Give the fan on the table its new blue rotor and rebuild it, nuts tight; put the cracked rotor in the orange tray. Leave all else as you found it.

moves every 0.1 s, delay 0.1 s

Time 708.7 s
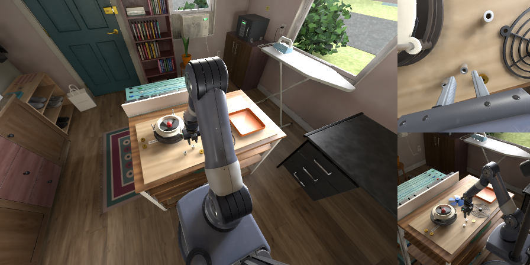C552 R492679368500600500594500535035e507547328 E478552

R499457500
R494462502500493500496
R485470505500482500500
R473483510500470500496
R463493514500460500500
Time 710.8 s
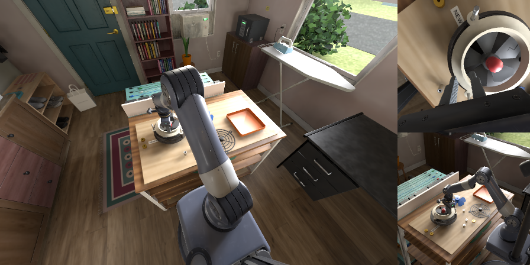C552 R454666382500600500480500598027e492554328 E478552

R501514500
R501514499
R501512499
R501506499
hold
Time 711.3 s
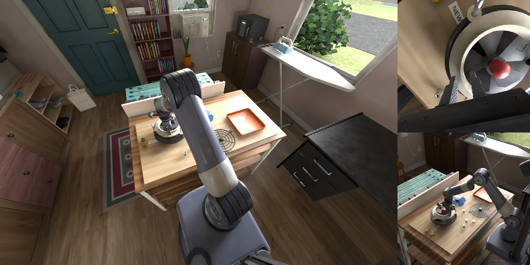C552 R454673382500600500480500598027e490557330 E478552

hold
R501499500500500500494
hold
R501500499500500500494
R501500499500500500494
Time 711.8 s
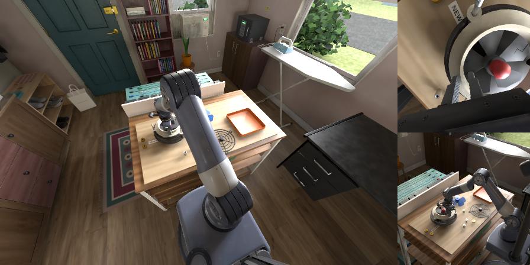C552 R454673382500600500480500598018e490557330 E478552

R501499499500500500494
R501499500500500500495
R501499499500500500496
hold
R501499499500500500497
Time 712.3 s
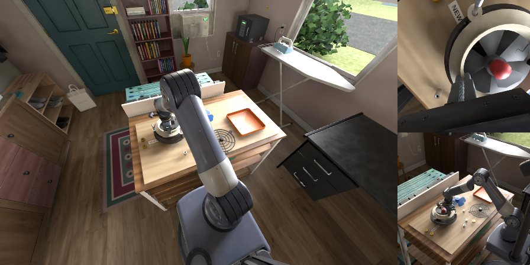C552 R454673382500600500480500598005e490558330 E478552

hold
hold
R501499500500500500504
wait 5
R501494499
R501488499
R501480499
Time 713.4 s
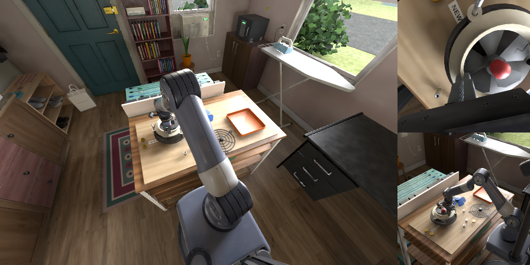C552 R454672382500600500480500598005e490557330 E478552

R501475500
R501473500
R500474500
R500476499
R501479498
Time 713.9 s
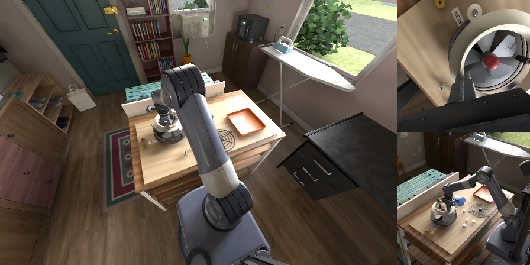C552 R454661382500600500480500598005e493552326 E478552

R501483494500498500500
R500486487500495501500
R499491472500489501500
R498495459501484500500
R497499451501481500500
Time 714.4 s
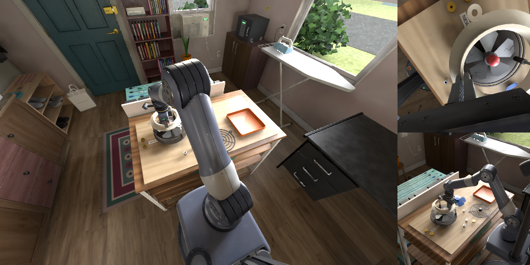C552 R454652376500600499472500596005e495546319 E478552

R498500448500480500500
R498501446499479500500
R497501446499479500500
R497502446500479500500
R498503450500480500500
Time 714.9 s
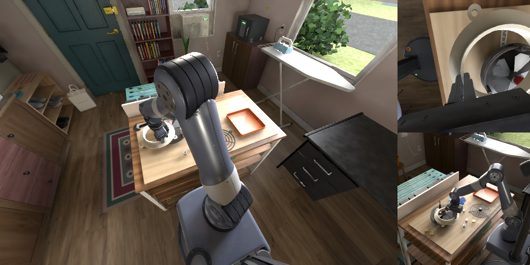C552 R452652351500600500441500581005e497537304 E478552

R498509458499483500500
R499517470499488501500
R500528484500494501500
R501534495500498500500
R501537499
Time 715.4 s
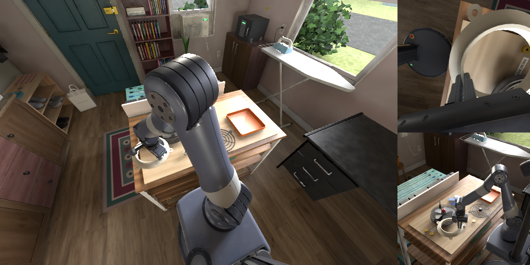C552 R451660328500600500419500559005e495536298 E478552

R501538500
R501539500
R501537500
R501537500
R501535500
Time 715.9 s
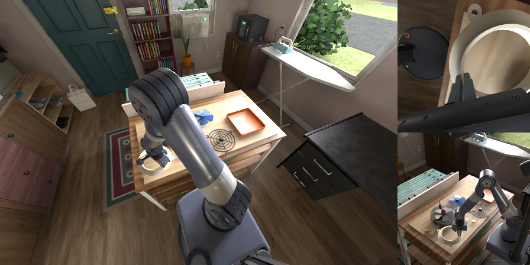C552 R452682328501600499419501558005e481547307 E478552

R501527500
R501519500
R501511500
R501506500
hold
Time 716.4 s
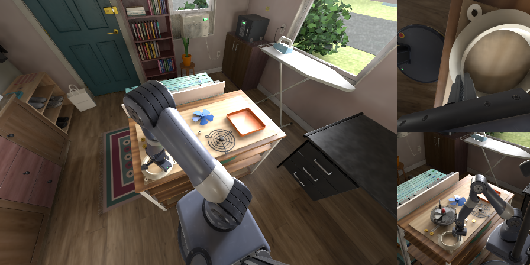C552 R452696328501600500419501558005e473557313 E478552

hold
hold
hold
hold
R502500500
hold
hold
hold
R501502499
hold
R501503499
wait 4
R501501500500500500500
R501501500500500500521
hold
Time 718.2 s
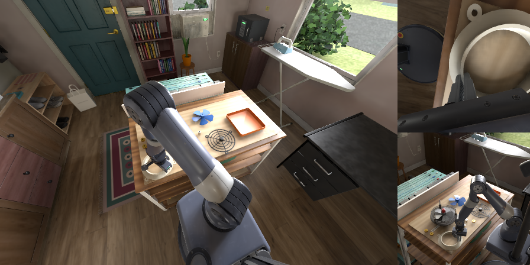C552 R451696328500600500419500558005e473557314 E478552

R501500500
hold
R501497499
R501490499
R501480500500501500521
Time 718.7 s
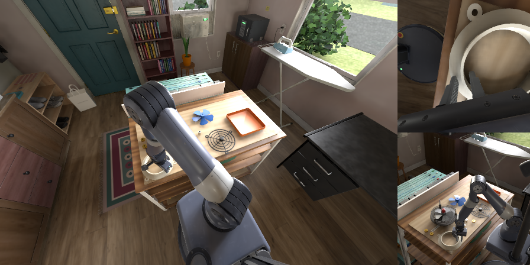C552 R452696328500600500419500558026e473557314 E478552

R501470502500506501500
R501464505500514500500
R501465509500527500500
R501469513500539500500
R501472515500546500500
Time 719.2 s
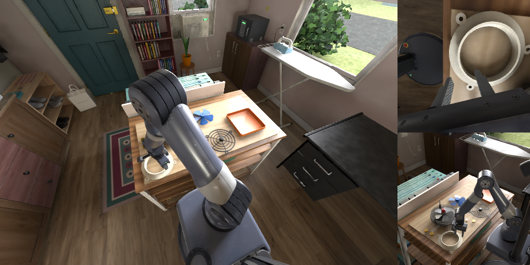C552 R452680330500600500434500576047e483546308 E478552

R501472517500550500500
R501473517500551500500
R501474517500551500500
R500474517500551500500
R501475518500552500500
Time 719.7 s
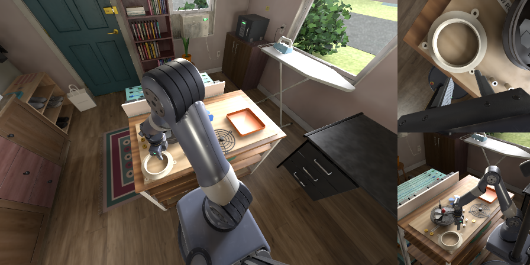C552 R451666339500600500520500598047e491540305 E478552

R501480521500552500500
R501485524500552500500
R501492527500551500500
R501496529500552500500
R501499531500552500500
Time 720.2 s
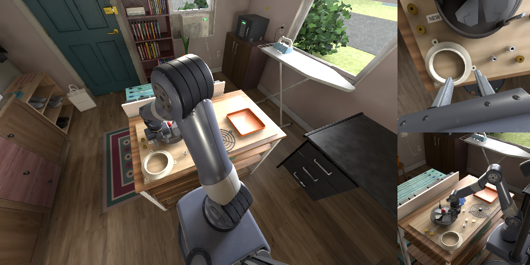C552 R451656352500600501592500538047e495540307 E478552

R501499531500551500500
R501500531500552500500
R501500531500551500500
R501499532501552500500
R501499531501551500500
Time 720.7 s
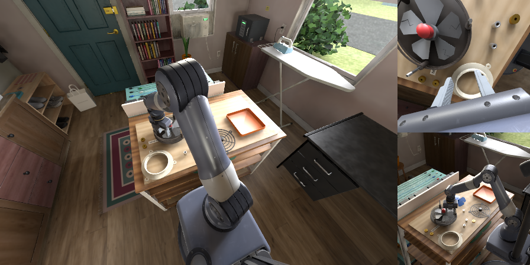C552 R451656369500600500584500445047e493545317 E478552

R502499531500551500500
R501500531500552500500
R501500531501552500500
R501500530501551500500
R502500531500551500500
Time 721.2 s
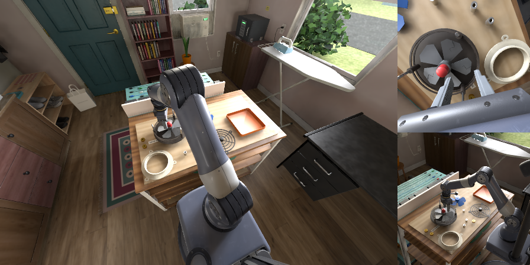C552 R451656384500600500512500401047e492553327 E478552

R501502528500546500500
R501510521501536500500
R501517513501524500500
R501517506500512500500
R501513501
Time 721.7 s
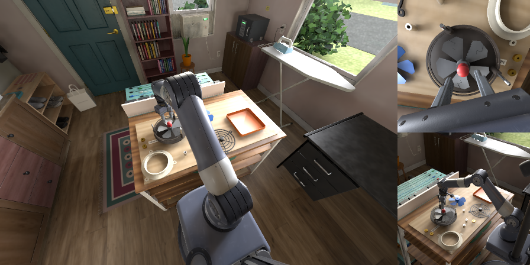C552 R451660399500600500433500426047e490562335 E478552

R501506499
R501502499
hold
hold
R501502499
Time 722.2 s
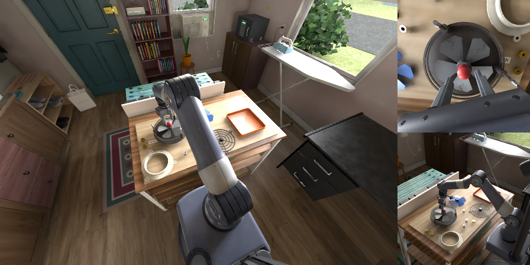C552 R451664400500600500431500428047e489565337 E478552

R501506499501500501500
R500511499
R501514500
R501515499
R501514499
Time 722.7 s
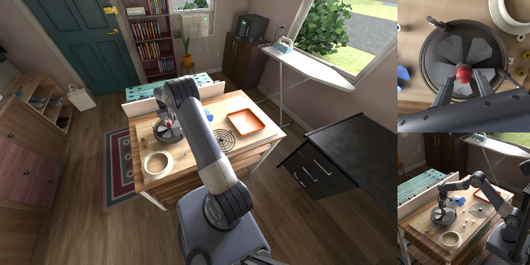C552 R451670400500600500431500428047e489566338 E478552

R501511499
R501507500
hold
R501500499
R501499499500500500492
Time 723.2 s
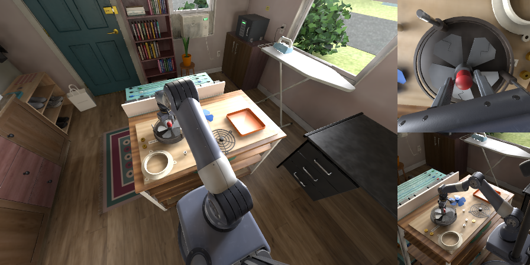C552 R451674400500600500431500428047e488569339 E478552

hold
R501499500500500500492
R501499499500500500492
R501500499500500500492
hold
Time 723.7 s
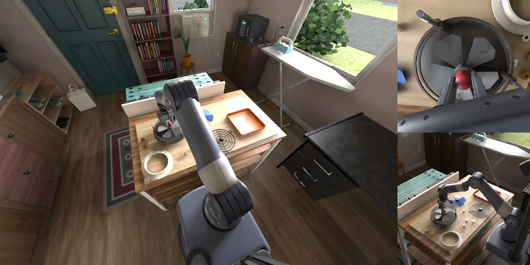C552 R451674400500600500431500428031e488569339 E478552

R501500500500500500492
hold
R501500500500500500492
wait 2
R501500500500494500500
R501500500500486500500
R501500500500475500500
R501500500501463500500
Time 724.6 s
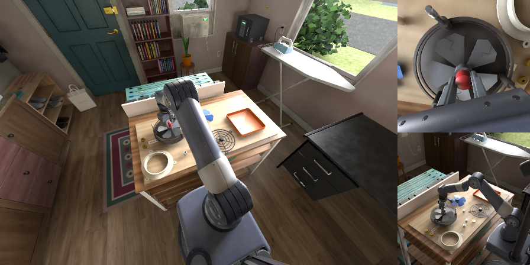C552 R451674400500600500442500419031e488569340 E478552

R501499500501453500500
R501499500500448500500
R501499500500445500500
R501500500501445500500
R501500500501446501500
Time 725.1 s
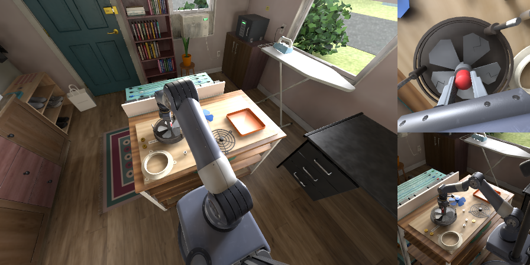C552 R451674400500600500530500405031e488569340 E478552

R501500500500446501500
R501500500500445500500
R501499500500444501500
R501499500500445501500
R501499500500445501500
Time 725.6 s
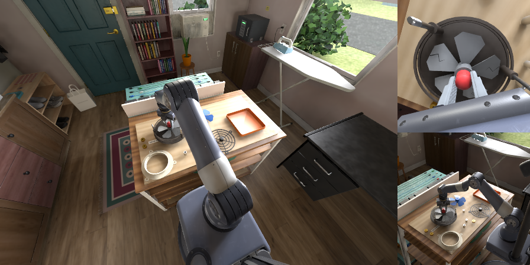C552 R451674400500600500594500466031e488569340 E478552

R501499500500445501500
R501499500500446501500
R501499500500445501500
R501499500500444501500
R501499500500445501500
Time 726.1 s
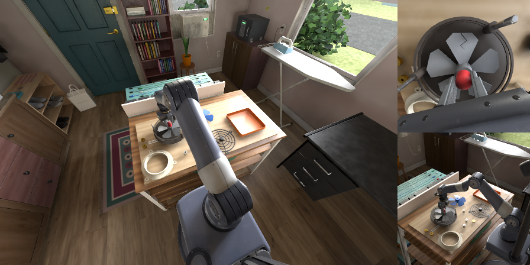C552 R451674400501600500571499571031e488569340 E478552

R501500500500445501500
R501500499500446501500
R501500499499445501500
R501500499499444501500
R501499500500445500500
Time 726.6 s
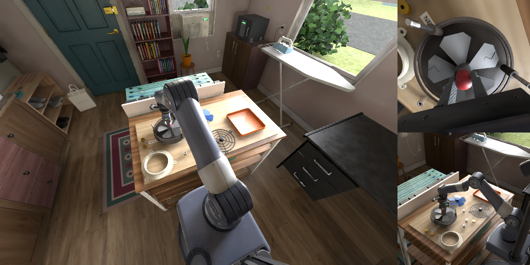C552 R451674400500600501475500597031e488569339 E478552

R501499500500445500500
R501499500500446500500
R501499500500445500500
R501499499500446500500
R501499499500447500500
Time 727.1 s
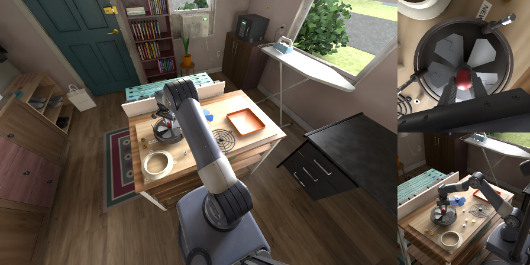C552 R451674400500600500404500528031e488569339 E478552

R501500499500451500500
R501500500500469500500
R501500500500489500500
hold
hold
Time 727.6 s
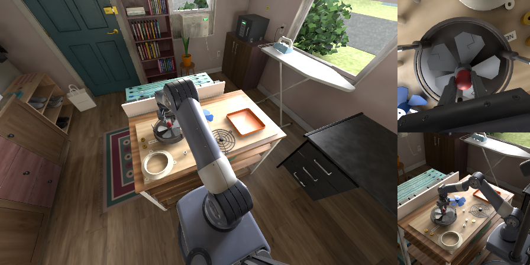C552 R451674400500600500404500472031e488569340 E478552

R501500499500500500510
hold
hold
hold
R501498500500504500500
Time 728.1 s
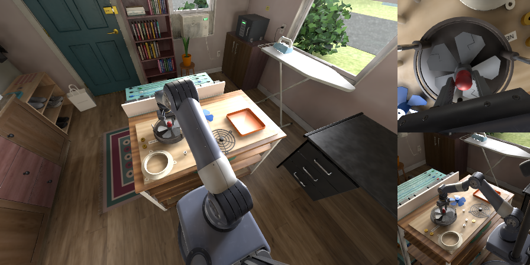C552 R451674400500600500404500471041e488569339 E478552

R501499500500522500500
R501499499500542500500
R501499499500552500500
R501499499500554500500
R501499499500555500500
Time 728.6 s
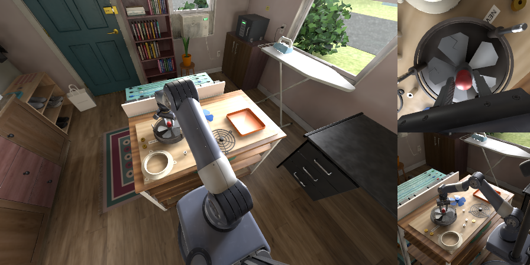C552 R451674400500600500406500533041e488569339 E478552

R501499499500556500500
R501499500500555500500
R501499500500555500500
R501499499500556500500
R501499499500555500500
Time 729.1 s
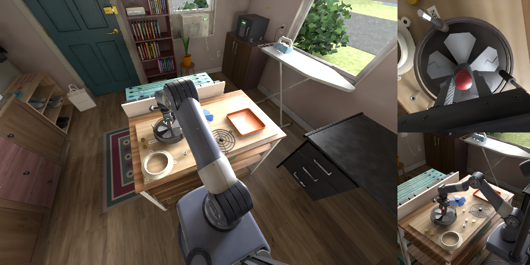C552 R451674400500600500481500598041e488569339 E478552

R501500499500554500500
R501500500500554500500
R500499500500554500500
R500499499500555500500
R501499499500556500500
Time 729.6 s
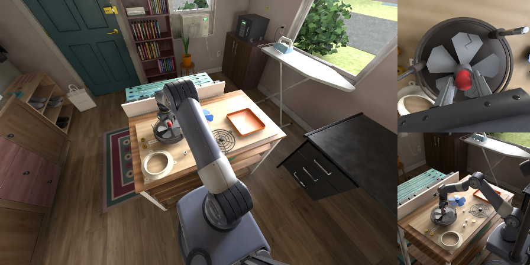C552 R451674400500600500575499567041e488569339 E478552

R501499499500555501500
R501499500500555501500
R501499499500555500500
R501499499500554500500
R501499499500555500500
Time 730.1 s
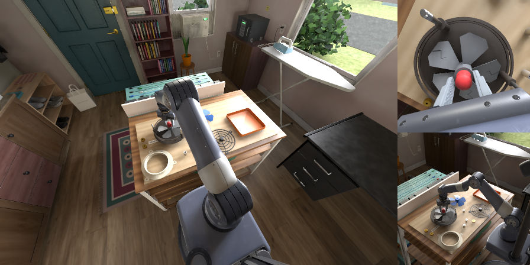C552 R451674400500600500595500469041e488569339 E478552

R501499500500555500500
R501500500500555500500
R501500499500555500500
R501499499500556500500
R501499499500555500500
